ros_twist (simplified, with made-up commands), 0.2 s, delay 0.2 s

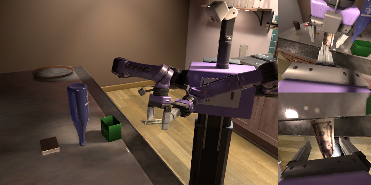R 443 -253 148, 28 -2 -96, -64 -75 -17, 94. L 391 -214 153, 81 -52 -27, -57 -81 -15, 2. Camera 1367 -70 663, -89 -25 -37, -28 96 0

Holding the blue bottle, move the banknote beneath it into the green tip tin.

right_twist: {linear: {x: 0.000, y: 0.000, z: 0.000}, angular: {x: 0.00, y: 0.00, z: 0.00}}
right_gripper: {position: 0.090}
left_twist: {linear: {x: 0.000, y: 0.000, z: 0.000}, angular: {x: 0.00, y: 0.00, z: 0.00}}
left_gripper: {position: 0.004}
